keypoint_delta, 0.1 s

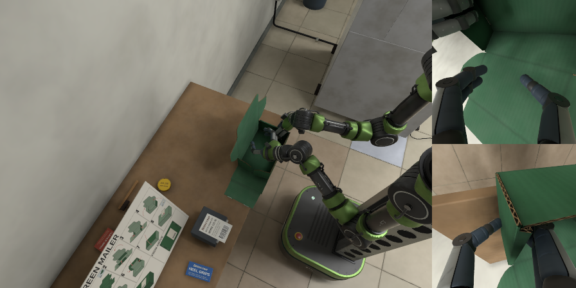R 275 1211 725, -45 89 2, -40 -18 -90, 4, tips 0 -11 142, 12 10 144, -12 11 145. L 177 1104 630, -32 52 79, -77 34 -53, 60, tips 0 37 146, 12 -36 147, -12 -45 147. Base. Camera 2043, -1 88 48, 100 1 0

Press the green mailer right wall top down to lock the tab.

R500500500498499496502501504t500512495i500490496m500488495 L496501530545518510522502496t500495500i500505500m500505500 B500500500
